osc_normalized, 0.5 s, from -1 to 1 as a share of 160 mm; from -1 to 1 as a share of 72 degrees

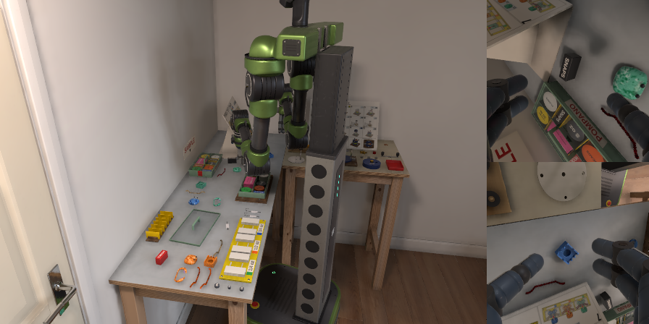R 253 -474 156, -9 33 -94, -24 91 35, 48, tips 0 -33 145, 12 32 146, -12 32 147. L 411 -192 117, 43 -51 -74, -48 57 -67, 79, tips 0 49 146, 12 -48 147, -12 -48 147. Base. Camera -421 1431 893, 40 -81 -42, -90 -43 -1

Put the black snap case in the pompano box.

[0.000, 0.000, 0.000, 0.000, 0.000, 0.000, 0.23, 0.000, 0.000, 0.000, 0.000, 0.000, 0.000, 0.000, 0.000, 0.000, 0.137, -0.131, -0.019, 0.087, 0.024, -0.489, -0.26, 0.000, 0.000, 0.000, 0.000, 0.000, 0.000, 0.000, 0.000, 0.000, 0.000, 0.000, 0.000]
